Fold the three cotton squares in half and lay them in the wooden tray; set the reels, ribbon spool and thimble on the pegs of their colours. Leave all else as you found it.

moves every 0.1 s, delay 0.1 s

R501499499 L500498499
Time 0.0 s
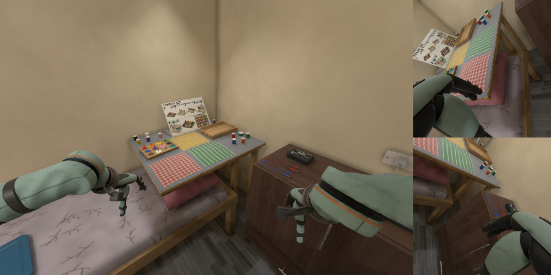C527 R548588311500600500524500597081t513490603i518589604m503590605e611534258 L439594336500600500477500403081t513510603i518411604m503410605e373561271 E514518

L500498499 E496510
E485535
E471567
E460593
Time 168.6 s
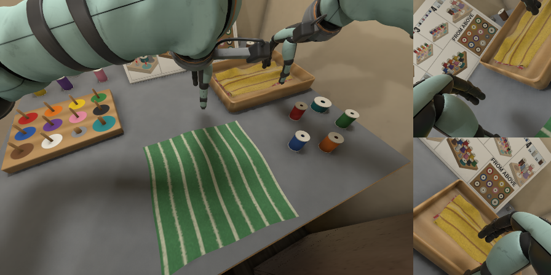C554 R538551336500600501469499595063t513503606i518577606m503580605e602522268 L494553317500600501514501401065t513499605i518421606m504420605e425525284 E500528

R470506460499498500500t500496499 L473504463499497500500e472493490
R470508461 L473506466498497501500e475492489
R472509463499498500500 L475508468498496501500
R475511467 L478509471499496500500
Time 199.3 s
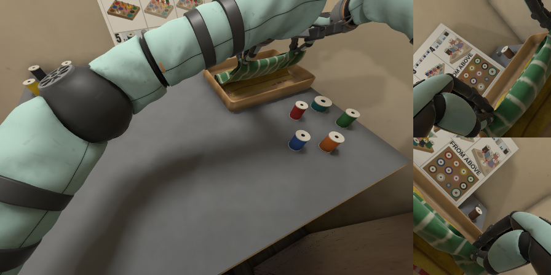C554 R562552365494598520468479592000t514537602i518549606m504548605e604530268 L523550347497598521516521404000t513463602i518453605m503453604e462531283 E500528

R502498492 L502499491
R501497493 L501498493
R500498495 L500499494
R500498497 L500499496
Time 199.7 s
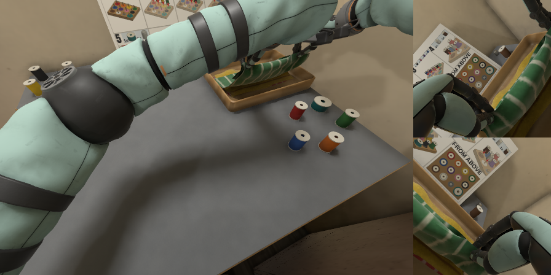C554 R564552362493598520468479592000t514537602i518549606m504548605e606529266 L524551344496598520516521404000t513463602i518453605m503453604e462532283 E500528

hold
hold
hold
hold
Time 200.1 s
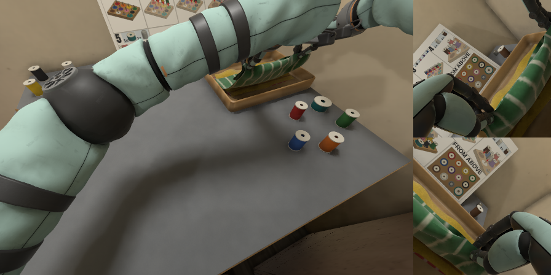C554 R564552362493598520468479592000t514537602i518549606m504548605e606529266 L524551344496598520516521404000t513463602i518453605m503453604e463532283 E500528

hold
R499499499
R499501500 L497501501
R498503502 L496504503
R496504505 L496506505
R496503507 L495506507501501500500
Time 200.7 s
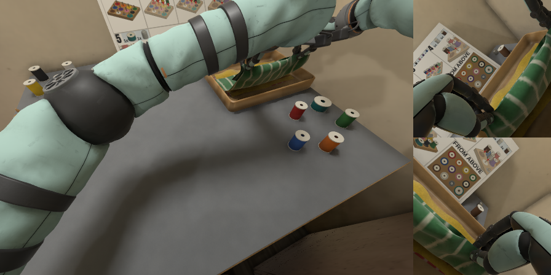C554 R564554362493598520468479592000t514537602i518549606m504548605e606529267 L524552345496598520517521404000t513463602i518453605m503453604e462532283 E500528

R495501508 L494503509
R495499508 L493499509501501499500
R494498508501501500500 L493498509
R494497509 L493498510501501500500
